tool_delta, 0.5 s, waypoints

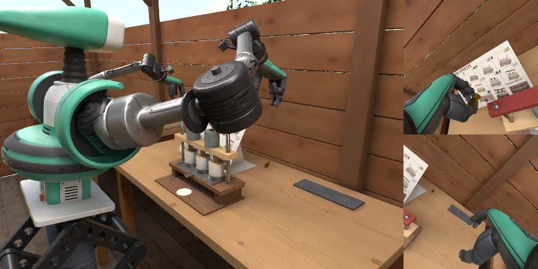R 184 166 864, 0 100 0, 81 0 59, 60, tips 15 9 124, 23 84 125, 6 84 125, -10 40 66, -21 39 59. L -108 231 1278, 12 98 13, -66 17 -73, 8, tips 15 -35 124, 24 -59 125, 6 -57 124, -10 -43 56, -22 -42 51. Base. Camera 553, -1 28 96, 100 3 0

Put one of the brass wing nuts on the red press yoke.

R500500500500500499501t500500500i501501500m501500500r500500500l500500500 L543526479500502511492t503482493i498511496m500507497r500499499l501500500 B500500501
